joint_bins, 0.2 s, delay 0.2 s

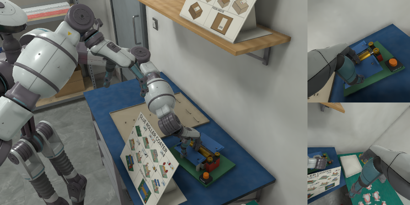R joints 105 38 -60 109 70 -106 61, 637 -106 646, 0 0 -100, 100 0 0, 119, tips 21 -14 152, 30 130 154, 6 130 155. L joints 86 31 -100 82 47 -89 118, 783 208 110, -1 0 -100, -50 -86 0, 51, tips 21 -22 153, 30 -92 154, 6 -96 155. Torso joints 561. Base. Camera 1058 -808 1118, -34 76 -56, 92 38 -6

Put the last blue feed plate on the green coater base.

128 128 128 128 128 128 128 255 128 128 128 128 128 128 128 128 128 129 127 125 127 129 130 129 78 128 128 128 128 128 128 128 128 128 128 128 128 128
